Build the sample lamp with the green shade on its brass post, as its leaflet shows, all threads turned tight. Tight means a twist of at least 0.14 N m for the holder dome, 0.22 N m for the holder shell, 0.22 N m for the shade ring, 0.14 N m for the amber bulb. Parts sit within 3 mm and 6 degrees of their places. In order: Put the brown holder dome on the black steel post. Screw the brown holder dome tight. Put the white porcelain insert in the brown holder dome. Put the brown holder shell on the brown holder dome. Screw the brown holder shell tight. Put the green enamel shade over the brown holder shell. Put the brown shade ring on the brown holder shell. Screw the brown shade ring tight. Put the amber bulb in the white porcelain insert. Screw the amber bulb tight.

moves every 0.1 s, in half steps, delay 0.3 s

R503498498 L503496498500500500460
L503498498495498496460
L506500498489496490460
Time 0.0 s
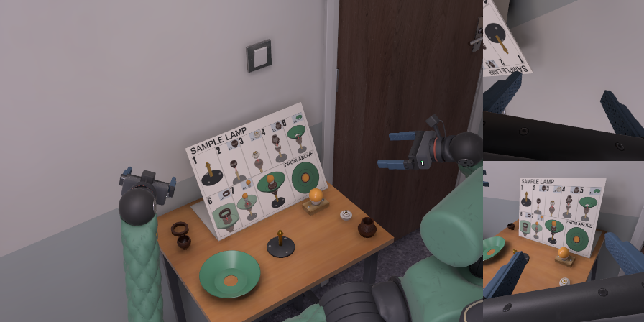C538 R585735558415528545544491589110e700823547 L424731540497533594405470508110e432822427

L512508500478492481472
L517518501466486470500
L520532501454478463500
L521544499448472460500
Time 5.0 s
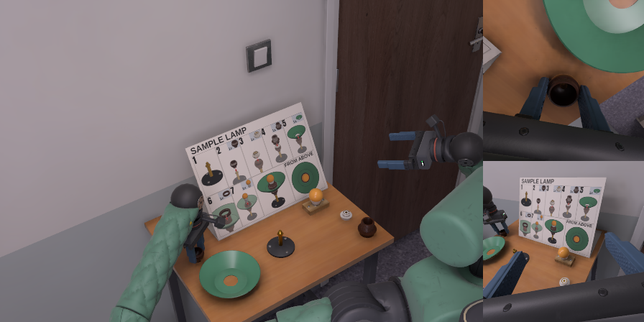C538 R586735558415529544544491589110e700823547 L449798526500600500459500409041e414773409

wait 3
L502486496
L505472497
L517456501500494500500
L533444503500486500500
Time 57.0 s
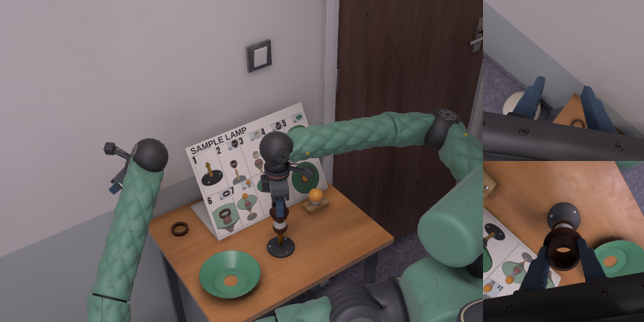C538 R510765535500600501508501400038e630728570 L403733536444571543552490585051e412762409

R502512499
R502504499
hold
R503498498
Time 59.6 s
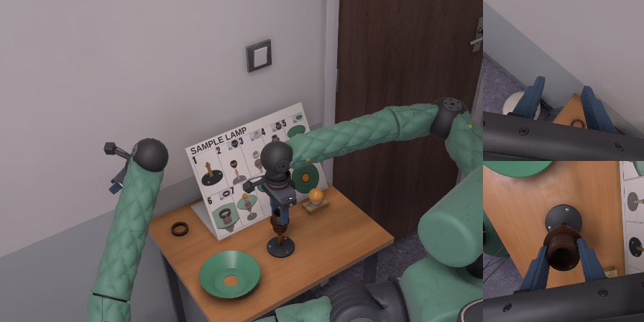C538 R510773535500600500461500592038e632718568 L403733536444571543552490585051e412762409

R502500499500612500500
R502500499500612500500
R502500499500612500500
R502500499500612500500e489460483
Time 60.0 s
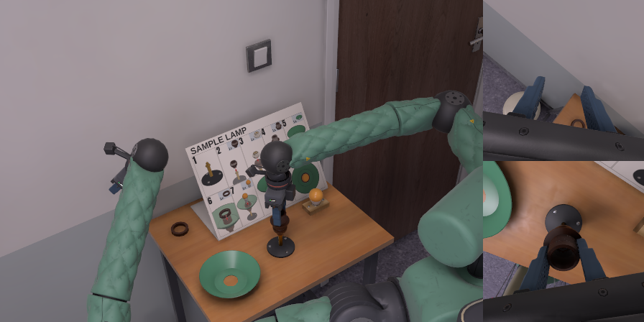C538 R510773535500600499542501591038e632711567 L403733536444571543552490585051e412762409

R502500499500614500500
R502500499500614500500
R502500499500612500500
R502500499500614500500
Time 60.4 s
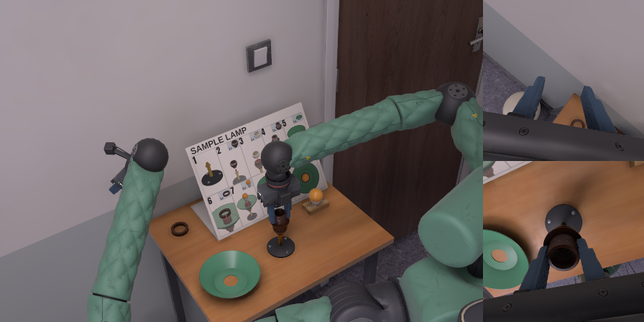C538 R510773535500600499595501531038e633703564 L403733536444571543552490585051e412762409

R502500499500614500500
R502500499502604499500
R502500499502564499500
R502500499500526500500
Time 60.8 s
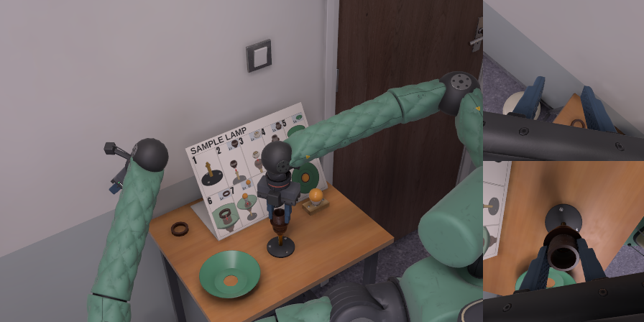C538 R510773535499600499586500450038e632692560 L403733536444571543552490585051e412762409

hold
hold
R502500499500498500510
R502500499500498500509
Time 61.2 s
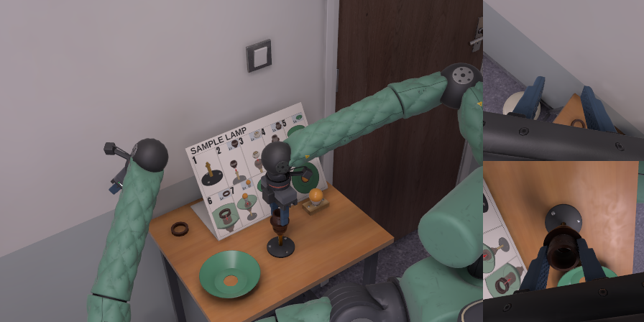C538 R510773535499600500552500414038e631685556 L403733536444571543552490585051e412762409

hold
hold
R503494498502492499500
R503494498502452499500
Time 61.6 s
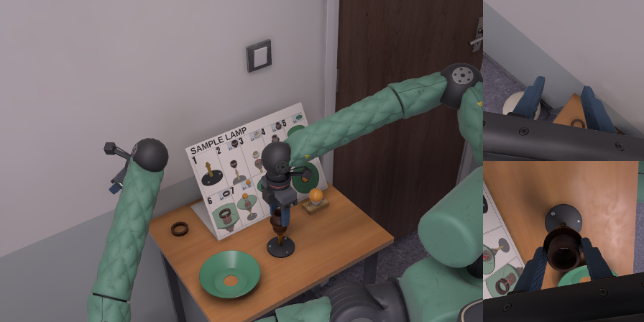C538 R510773535499600500552500414048e631686556 L403733536444571543552490585051e412762409

R502496496500408500500
R503498498500388500500
R503498501500384500500
R502496499500384500500
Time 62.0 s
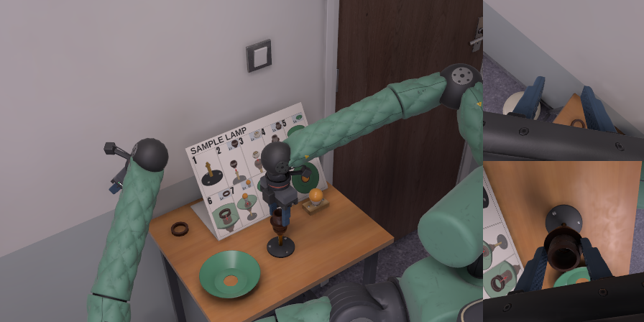C538 R510773535500600500564500423047e631687557 L403733536444571543552490585051e412762409

R502496496500384500500
R503498498500388500500
R503498498500386500500
R502496499501388502500
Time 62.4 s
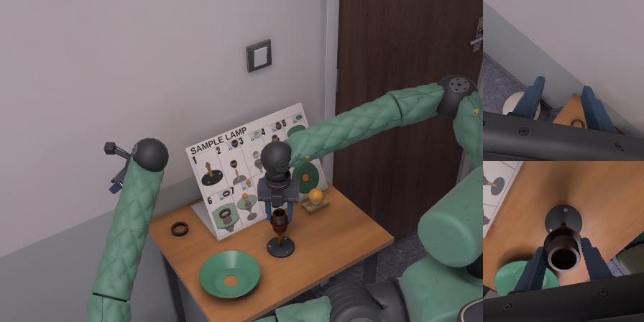C538 R510773535500600499600500497047e632699563 L403733536444571543552490585051e412762409

R502498499501390502500
R503498498500390500500
R502498496500390500500
R501496497500390500500
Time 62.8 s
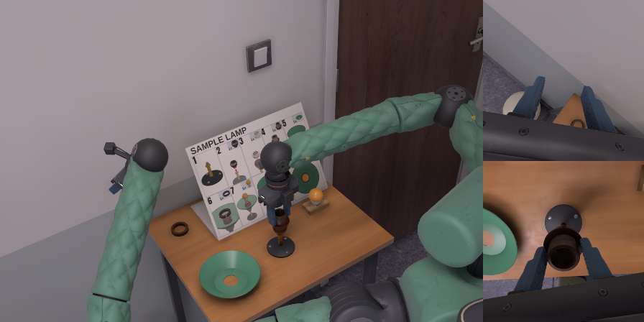C538 R510773535500600500569500573047e632708566 L403733536444571543552490585051e412762409

R502498499500386500500
R502498499500390500500
R503496498501392502500e491528504
R503496498501388502500
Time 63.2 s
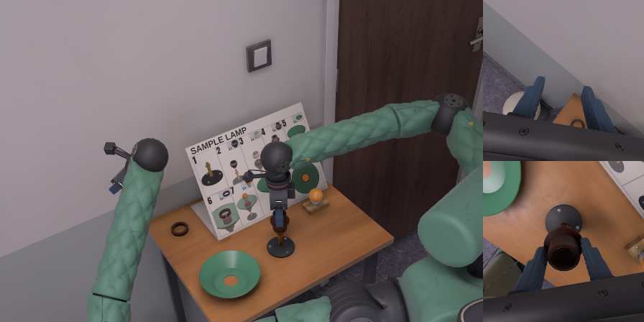C538 R510773535500600500494500600047e632716568 L403733536444571543552490585051e412762409

R503498498500390500500
R502498499500388500500
R500496500500388500500
R502498499500388500500
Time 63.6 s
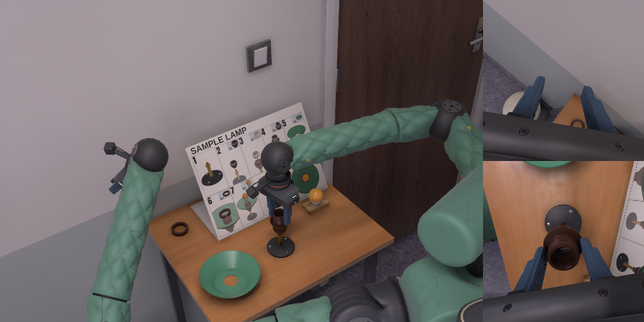C538 R510773535500600500423500564047e632721569 L403733536444571543552490585051e412762409

R502498496500388500500
R503496498500402500500
R502496499500442500500
R502498499500480500500
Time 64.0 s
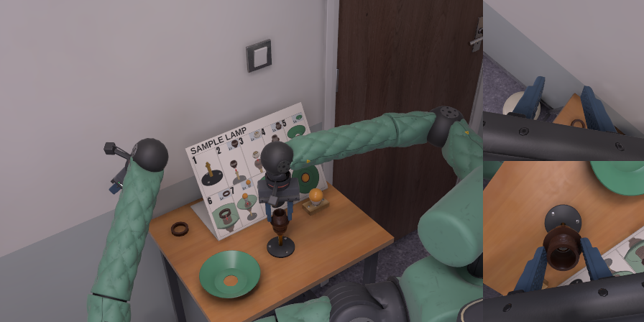C538 R510773535500600500401500487047e631727570 L403733536444571543552490585051e412762409

hold
hold
R503496498500500500460
R503496498500500500460
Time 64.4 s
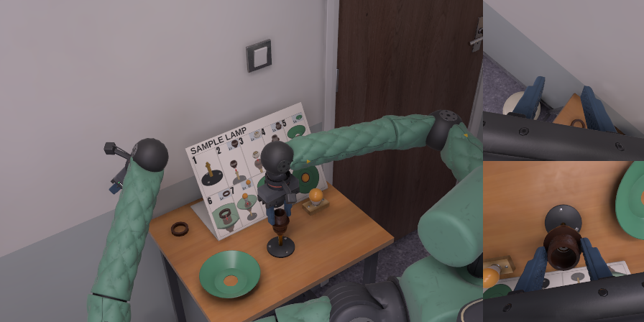C538 R510773535500600500417500444047e631730570 L403733536444571543552490585051e412762409

R502496499500500500460
R502498499500500500460
R502498499501500502490
R502498499501500502490
R502498499500514500490
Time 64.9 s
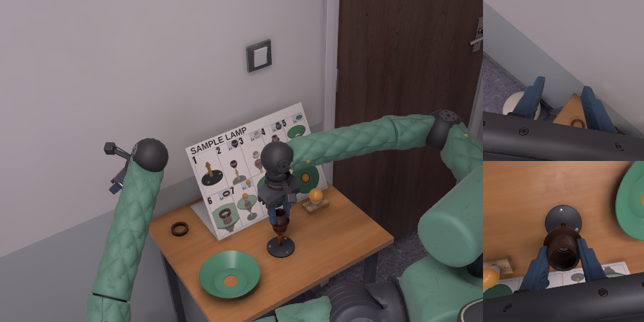C538 R510773535500600500417500444038e631729570 L403733536444571543552490585051e412762409

R502498499500556500500
R502498499501594502500
R502498499500612500500
R502498499500612500500
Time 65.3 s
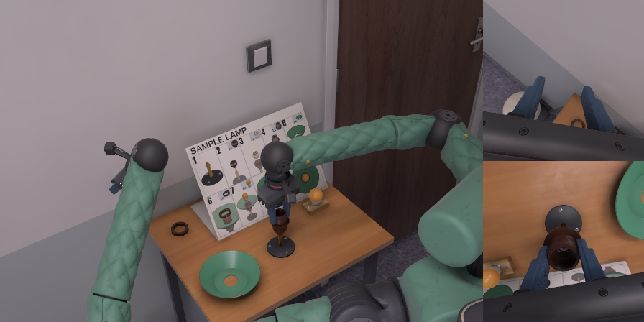C538 R510773535500600500415500447038e631729570 L403733536444571543552490585051e412762409

R503498498502612499500
R503498498500614500500
R503498498500614500500e496472493
R503498498502614499500
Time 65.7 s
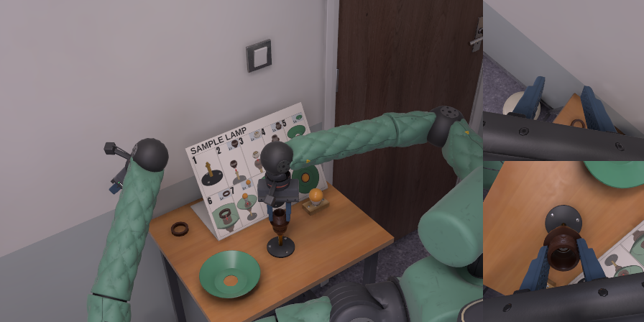C538 R510773535500600500402500519038e631725570 L403733536444571543552490585051e412762409

R503498498502612499500
R503498498500610500500
R503498498500614500500
R503498498499616498500
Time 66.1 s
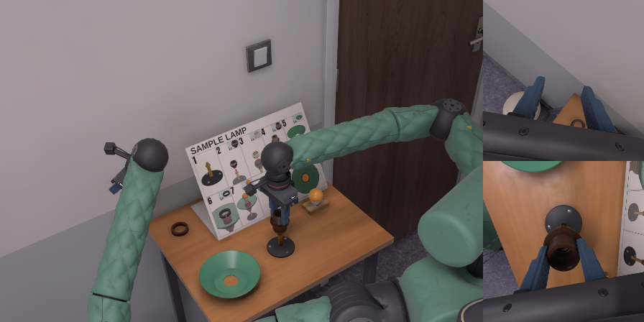C538 R510773535500600500449500586038e632719569 L403733536444571543552490585051e412762409

R503498498499612498500
R503498498500614500500
R503498498500614500500
R503498498499614498500
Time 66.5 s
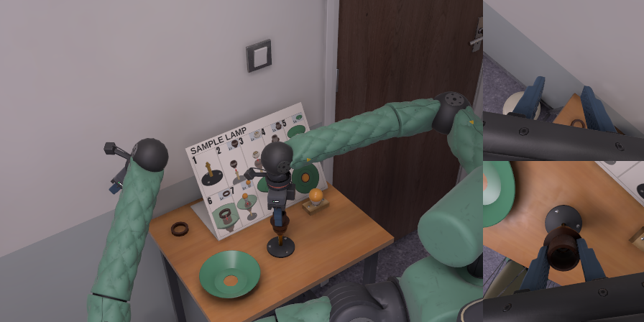C538 R510773535500600500528500596038e633713567 L403733536444571543552490585051e412762409

R503498498499614498500
R503498498500612500500
R503498498502612499500
R503498498501612497500
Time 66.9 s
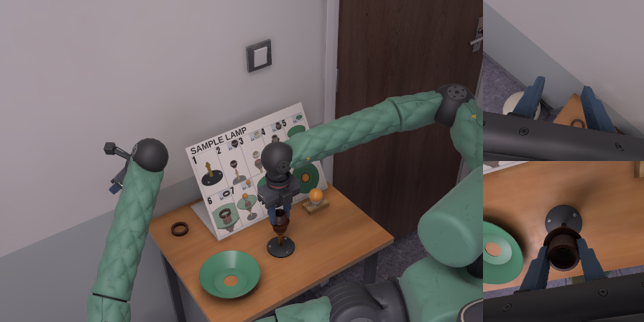C538 R510773535500600500590500543038e633705565 L403733536444571543552490585051e412762409

R502498499500614500500
R503498498500614500500e482452473
R503498498500602500500
R503498498501560497500
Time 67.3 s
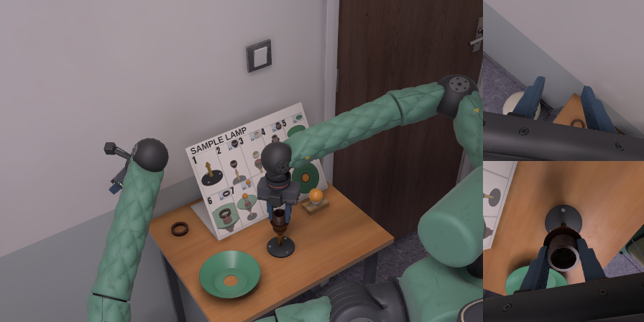C538 R510773535500600500592500462038e632695561 L403733536444571543552490585051e412762409

hold
hold
hold
R503498498500500500510
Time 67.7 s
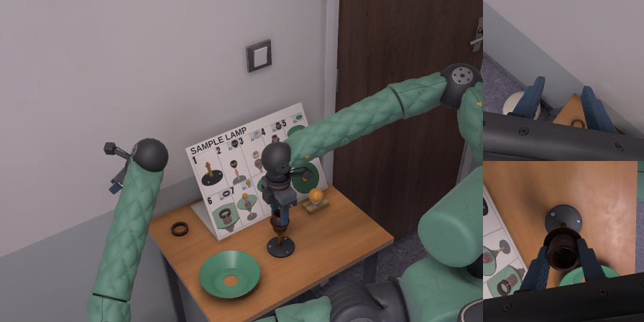C538 R510773535500600500548500412038e631686556 L403733536444571543552490585051e412762409

hold
hold
hold
R501496497500484500500
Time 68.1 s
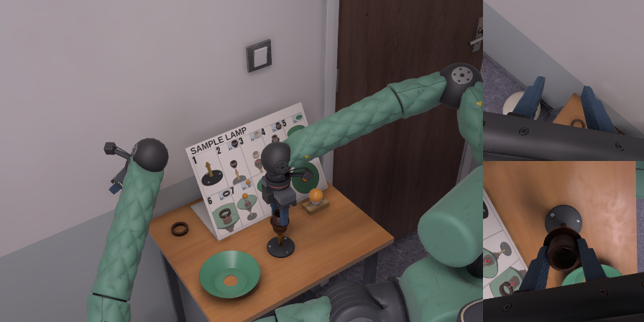C538 R510773535500600500546500411047e631685556 L403733536444571543552490585051e412762409

R501496497500442500500
R502498499500402500500
R503498501500386500500
R503498498500382500500
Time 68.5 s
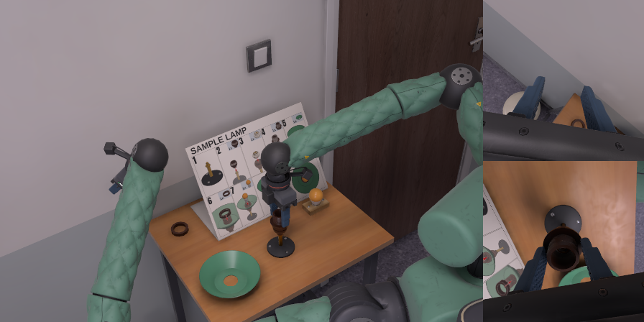C538 R510773534500600500555500417048e631686557 L403733536444571543552490585051e412762409

R503496498500386500500
R503496498500388500500
R502498499500386500500
R502498499501386502500
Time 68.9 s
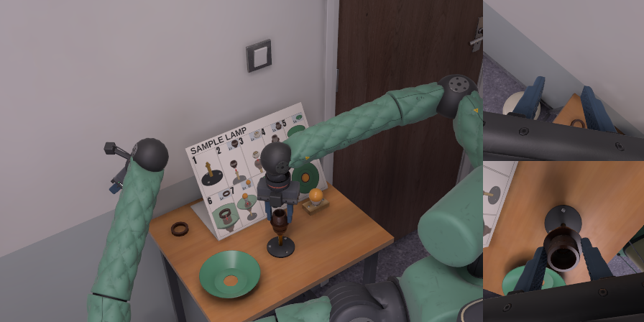C538 R510774535500600500599500484048e632697562 L403733536444571543552490585051e412762409

R502496499500388500500
R503498498500388500500
R502498496500386500500
R502498499500388500500
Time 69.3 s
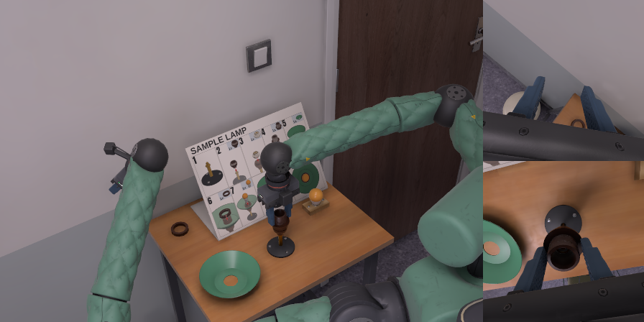C538 R510773535500600500579500562048e632706565 L403733536444571543552490585051e412762409

R502496499500386500500
R502496499500386500500
R502498496500390500500
R502498496500390500500
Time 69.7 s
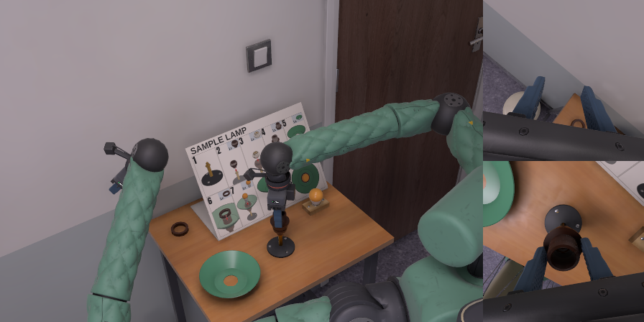C538 R510773535500600500506500600048e632714568 L403733536444571543552490585051e412762409

R502498499500388500500
R502496499498388501500
R502496499500388500500
R503498498500390500500
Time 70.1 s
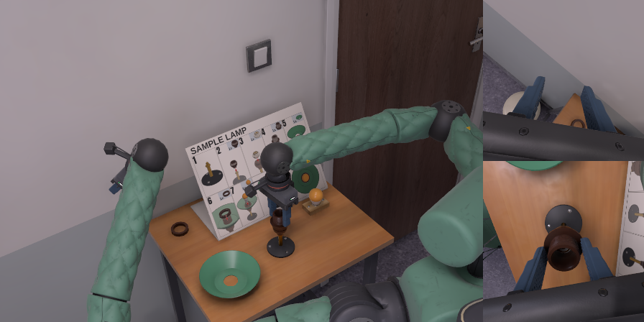C538 R510773534500600500431500572048e632721569 L403733536444571543552490585051e412762409

R503498498500388500500
R502496499500388500500
R502496499500404500500
R502498499500448500500
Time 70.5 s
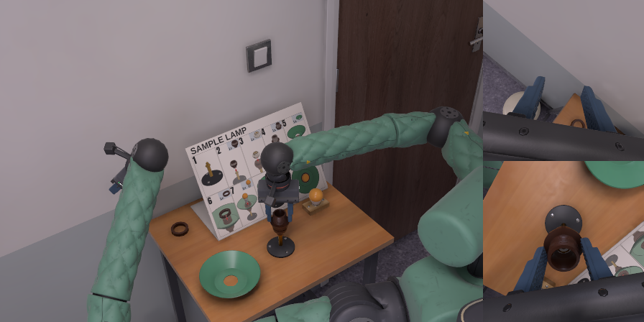C538 R510774535500600500400500498048e631727570 L403733536444571543552490585051e412762409

R503498498500484500500
hold
hold
R502496499500500500460
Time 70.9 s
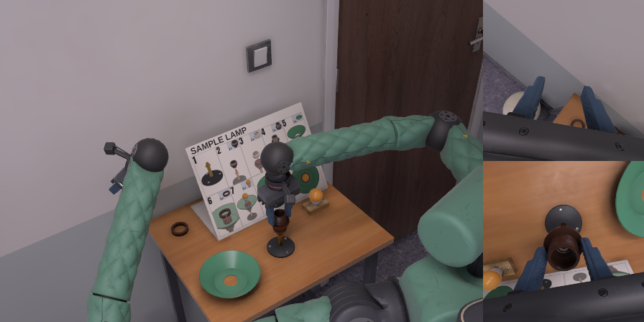C538 R510773535500600500416500446048e631730570 L403733536444571543552490585051e412762409

R502496499500500500460
R502496499500500500460
hold
R503498498501500502490
R503498498501500502490
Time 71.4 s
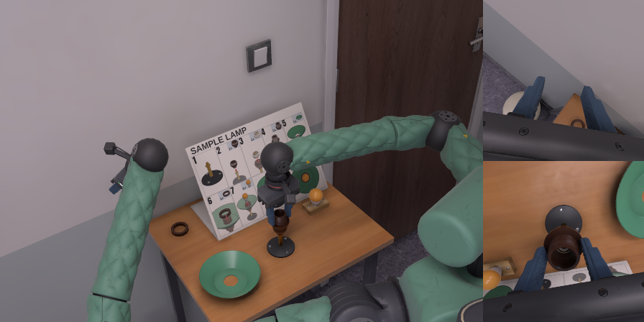C538 R510773535500600500416500446039e631730570 L403733536444571543552490585051e412762409

R503498498500518500490
R503498498500560500500
R503498498500596500500
R503498498500608500500e494476494
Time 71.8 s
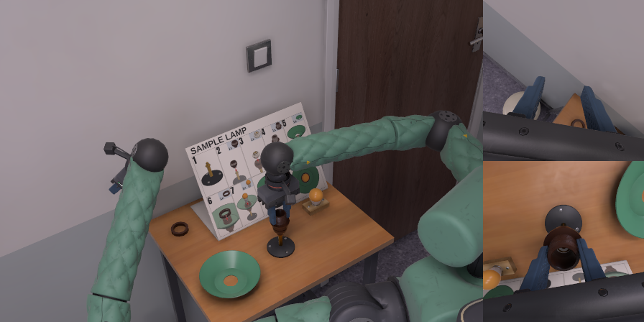C538 R510773535500600500415500447037e631730570 L403733536444571543552490585051e412762409

R503498498500612500500
R503498498500614500500
R503498498500612500500
R503498498500610500500
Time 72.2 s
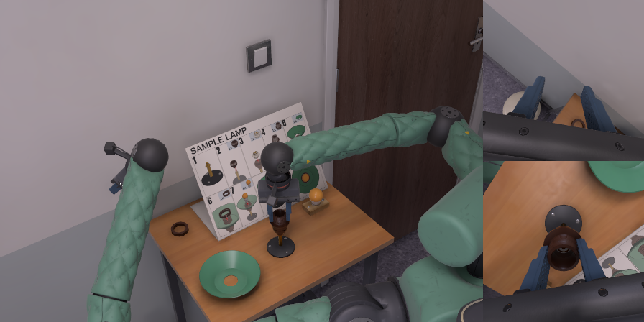C538 R510773535500600500401500512037e631726570 L403733536444571543552490585051e412762409

R503498498500614500500
R502498499500614500500
R502498499500612500500
R503498498500614500500
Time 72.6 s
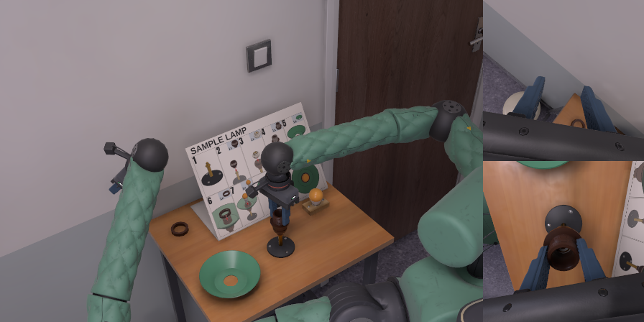C538 R510773535500600500442500581037e632721569 L403733536444571543552490585051e412762409

R503498498502612499500
R502498499500610500500
R502498499500614500500
R503498498500612500500
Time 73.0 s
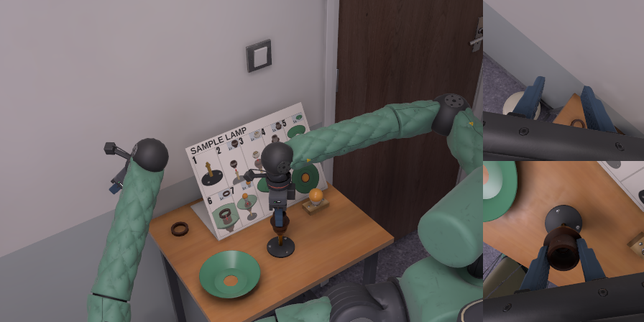C538 R510774535500600500520500598037e632715568 L403733536444571543552490585051e412762409

R502498499500612500500
R502498499499610498500
R503498498500610500500
R503498498500612500500
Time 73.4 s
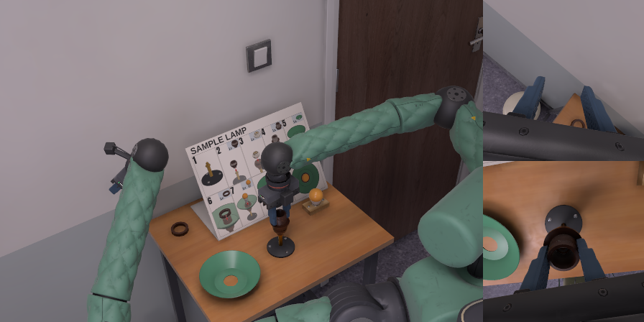C538 R510774535500600500586500551037e633708566 L403733536444571543552490585051e412762409

R502498499499616498500e484456479
R502498499500618500500
R503498498500618500500
R503498498502594499500
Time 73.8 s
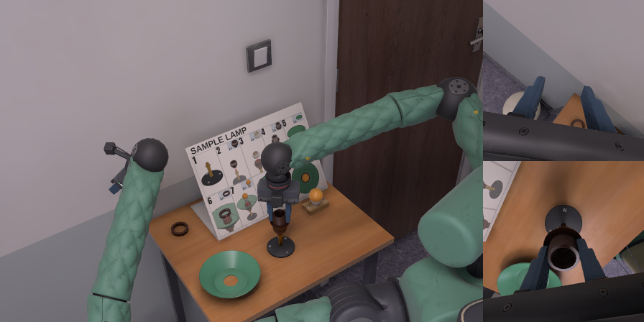C538 R510774535500600500596500471037e632699563 L403733536444571543552490585051e412762409

R503498498502552499500
hold
hold
R503498498500500500510
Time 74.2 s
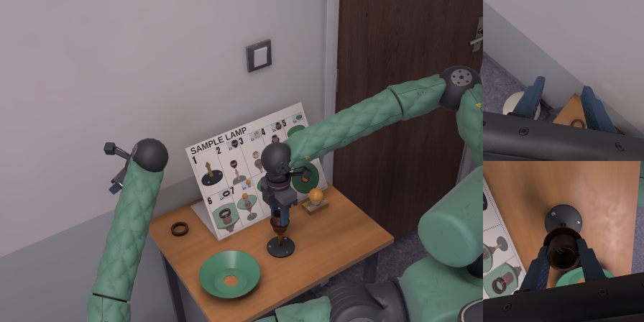C538 R510774535500600500551500414037e631688558 L403733536444571543552490585051e412762409

hold
hold
hold
R502496499500494500500
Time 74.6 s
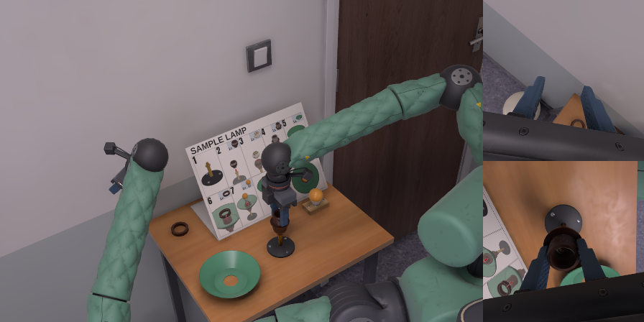C538 R510774535499600500549500413038e631687557 L403733536444571543552490585051e412762409

R502496499500456500500
R502498499500410500500
R502498499500386500500
R502498499500384500500
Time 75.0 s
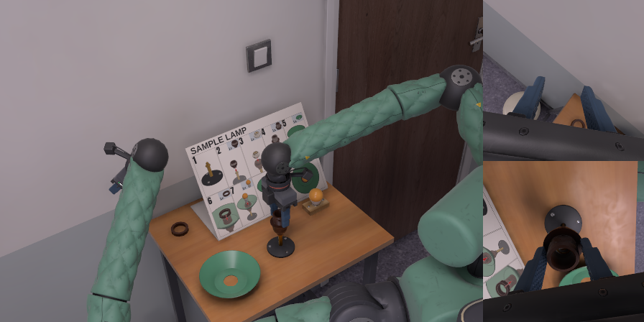C538 R510774535500600500553500415047e631687557 L403733536444571543552490585051e412762409

R503496498500384500500
R503496498500384500500
R502496499501386502500
R502498499501388502500
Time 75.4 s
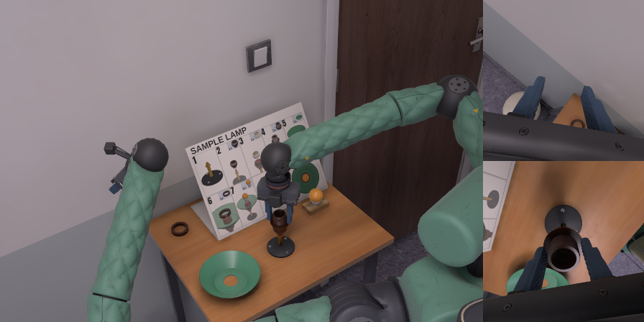C538 R510774535500600499598500479047e632697562 L403733536444571543552490585051e412762409

R503498498500388500500
R502498496500386500500
R501496497500386500500
R502498499500388500500
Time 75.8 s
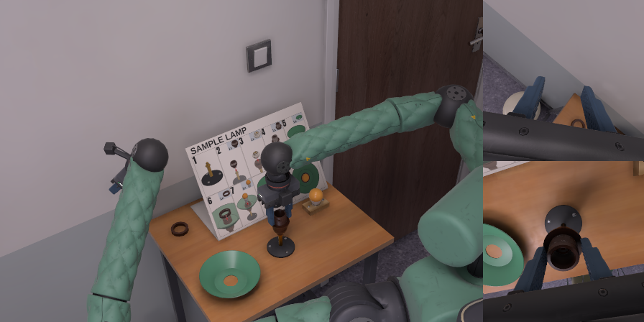C538 R510774535500600500581500559047e633707566 L403733536444571543552490585051e412762409

R502498499500388500500
R503498498501388502500
R503496498501388502500
R502496499500390500500
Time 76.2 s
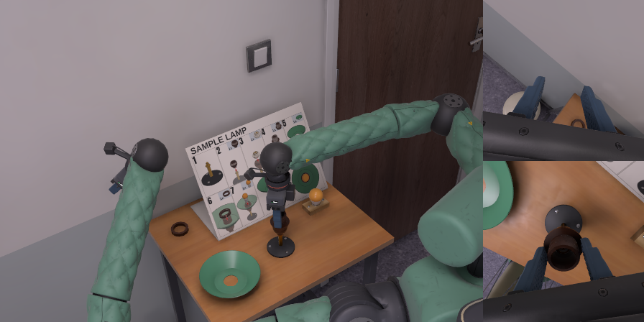C538 R510774535501600500511500599047e632715568 L403733536444571543552490585051e412762409

R502498499500388500500
R501498497500388500500
R503496498500386500500
R503498498500386500500
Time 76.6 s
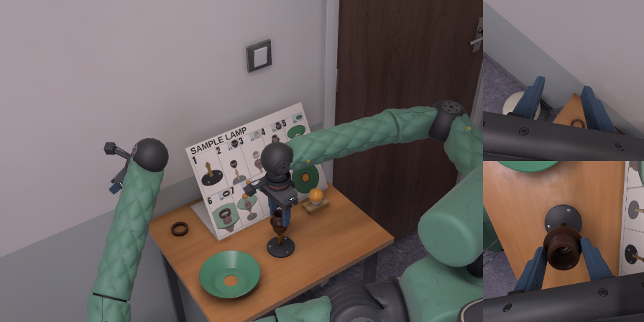C538 R510774535500600500435500576047e632721569 L403733536444571543552490585051e412762409

R502498499500388500500
R502496499500388500500
R502496499500398500500
R503498498500434500500
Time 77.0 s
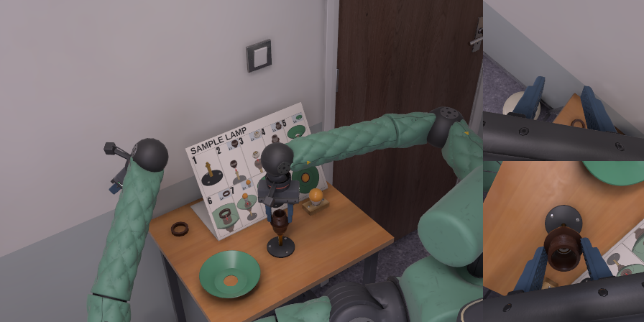C538 R510774535500600500400500501047e631727570 L403733536444571543552490585051e412762409

R503498498500474500500
hold
hold
R502496499500502500460
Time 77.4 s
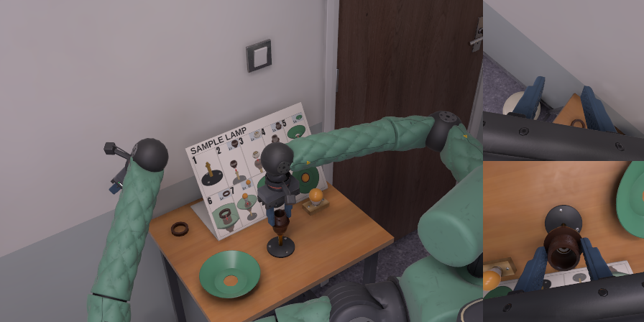C538 R510774535500600500416500445047e631731570 L403733536444571543552490585051e412762409

R501496497500500500460
R501496497500500500460
R503496498501500502490
R503496498501508502490
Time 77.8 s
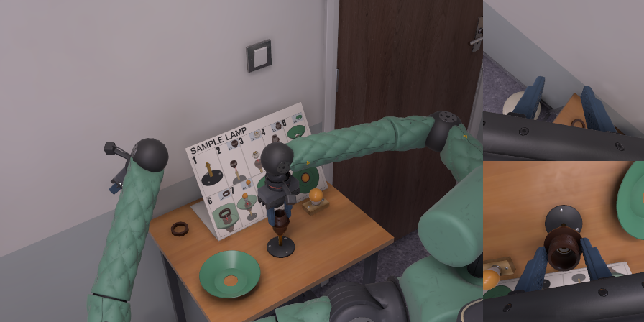C538 R510774535500600500416500445038e631731570 L403733536444571543552490585051e412762409

R503496498500546500490
R503496498500586500500
R503498498500606500500
R503498498500608500500e491478494
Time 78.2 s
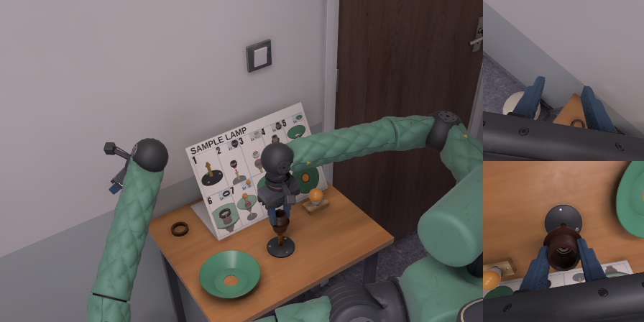C538 R510774535500600500413500450038e631730570 L403733536444571543552490585051e412762409

R503498498500610500500
R503498498500612500500
R502498499500612500500
R502498499500610500500
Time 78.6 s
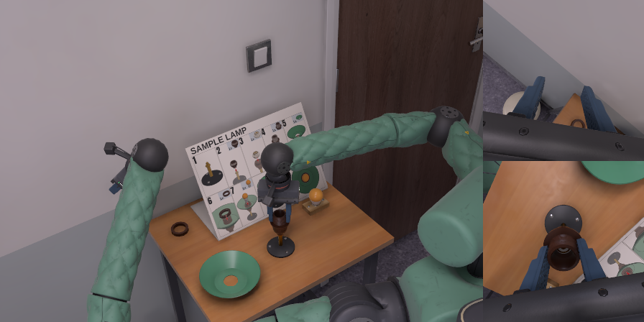C538 R510774535500600500403500524038e631726570 L403733536444571543552490585051e412762409

R502498499500612500500
R503498498500610500500
R503498498500610500500
R502498499500612500500
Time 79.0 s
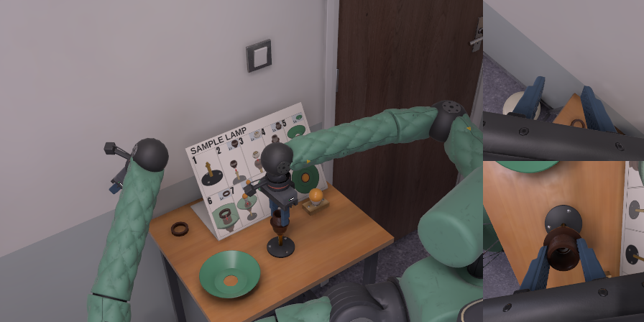C538 R510774535500600500452500588038e632721569 L403733536444571543552490585051e412762409

R502498499499610498500
R502498499500610500500
R502498499500612500500
R502498499500612500500
